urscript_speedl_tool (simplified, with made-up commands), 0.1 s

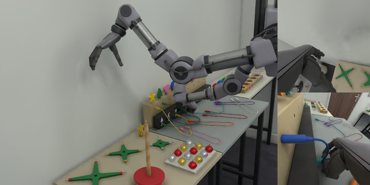R 255 790 1774, -21 93 30, 93 10 34, 0, tips 12 41 106, 21 54 110, 5 45 62, -12 43 56, -28 40 51. L -153 311 1233, 3 99 -10, 98 -1 19, 96, tips 15 12 123, 26 -105 124, 5 -106 125, -16 -106 122, -40 -102 103. Base. Camera 806, -2 34 94, 100 6 0

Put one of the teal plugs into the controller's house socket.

right: speedl(in_tool([0.009, -0.006, 0.004, 0.00, 0.00, 0.00]), a=5)
right: rq_move(255)
right: set_thumb([0.000, 0.000, 0.000])
right: set_index([0.000, 0.000, 0.000])
right: set_middle([0.000, 0.000, 0.000])
right: set_ring([0.000, 0.000, 0.000])
right: set_little([0.000, 0.000, 0.000])
left: speedl(in_tool([0.000, 0.000, 0.000, 0.00, 0.00, 0.00]), a=5)
left: rq_move(0)
left: set_thumb([0.000, 0.000, 0.000])
left: set_index([0.000, 0.000, 0.000])
left: set_middle([0.000, 0.000, 0.000])
left: set_ring([0.000, 0.000, 0.000])
left: set_little([0.000, 0.000, 0.000])
set_base([0.000, 0.000, 0.00])
